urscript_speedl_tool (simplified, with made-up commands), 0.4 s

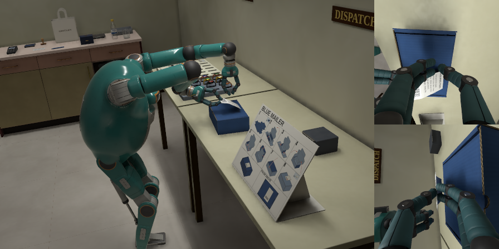R 108 731 1889, 91 26 -31, -29 96 -4, 0, tips 0 -6 145, 12 6 146, -12 6 146. L 176 720 1970, -1 100 -1, 99 1 12, 4, tips 0 11 146, 12 -10 147, -12 -10 147. Base. Camera 879, -4 41 91, 100 9 0

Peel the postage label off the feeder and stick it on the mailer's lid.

right: speedl(in_tool([0.000, 0.009, 0.001, -0.06, 0.00, -0.02]), a=5)
right: rq_move(255)
right: set_thumb([0.000, 0.000, 0.000])
right: set_index([0.000, 0.000, 0.000])
right: set_middle([0.000, 0.000, 0.000])
left: speedl(in_tool([0.000, 0.000, 0.001, 0.00, 0.00, 0.00]), a=5)
left: rq_move(248)
left: set_thumb([0.000, 0.000, 0.000])
left: set_index([0.000, 0.000, 0.000])
left: set_middle([0.000, 0.000, 0.000])
set_base([0.000, 0.000, 0.000])
